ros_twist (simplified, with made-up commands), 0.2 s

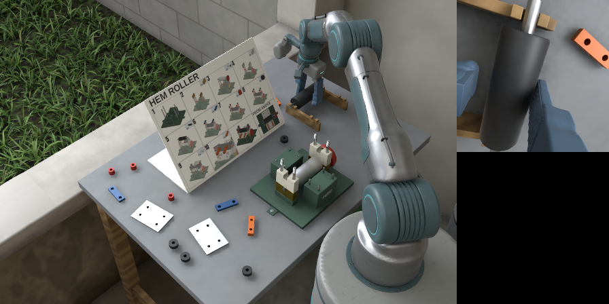R 667 -364 43, 10 1 -100, 99 9 10, 57. Base. Camera -291 669 1189, 56 -42 -72, -62 -78 -3

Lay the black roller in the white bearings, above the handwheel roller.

twist: {linear: {x: 0.000, y: 0.000, z: 0.000}, angular: {x: 0.01, y: 0.01, z: 0.00}}
gripper: {position: 0.017}
cmd_vel: {linear: {x: 0.000, y: 0.000}, angular: {z: 0.00}}
